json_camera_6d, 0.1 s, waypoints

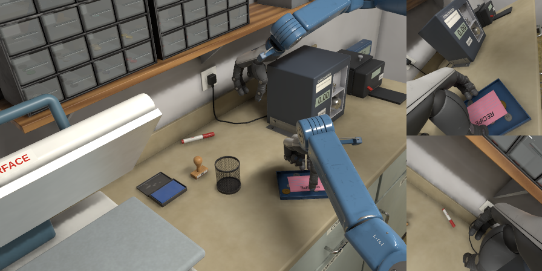R 166 -150 1365, 7 80 59, -69 -39 61, 44, tips 21 34 177, 34 99 178, 9 100 178, -14 57 94, -31 56 85. L 340 126 1253, 10 84 54, -3 55 -84, 78, tips 21 -17 176, 33 -116 178, 9 -116 178, -14 -57 94, -30 -55 84. Camera 861, -9 -83 -54
{"right": {"position": [0.166, -0.150, 1.365], "rotation": [-0.723, 0.446, -0.527, -0.687, -0.394, 0.610], "gripper": 0.044, "thumb": [0.021, 0.034, 0.177], "index": [0.034, 0.099, 0.178], "middle": [0.009, 0.100, 0.178], "ring": [-0.014, 0.057, 0.094], "little": [-0.031, 0.056, 0.085]}, "left": {"position": [0.340, 0.126, 1.253], "rotation": [0.995, -0.065, -0.074, -0.027, 0.545, -0.838], "gripper": 0.078, "thumb": [0.021, -0.017, 0.176], "index": [0.033, -0.116, 0.178], "middle": [0.009, -0.116, 0.178], "ring": [-0.014, -0.057, 0.094], "little": [-0.030, -0.055, 0.084]}}

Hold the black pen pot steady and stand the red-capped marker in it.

{"right": {"position": [0.148, -0.137, 1.385], "rotation": [-0.778, 0.413, -0.473, -0.625, -0.437, 0.647], "gripper": 0.044, "thumb": [0.022, 0.033, 0.177], "index": [0.034, 0.099, 0.178], "middle": [0.009, 0.099, 0.178], "ring": [-0.014, 0.058, 0.094], "little": [-0.030, 0.056, 0.085]}, "left": {"position": [0.296, 0.117, 1.200], "rotation": [0.968, -0.249, -0.044, 0.117, 0.598, -0.793], "gripper": 0.104, "thumb": [0.021, -0.004, 0.177], "index": [0.033, -0.129, 0.178], "middle": [0.009, -0.129, 0.178], "ring": [-0.014, -0.057, 0.093], "little": [-0.030, -0.055, 0.084]}}
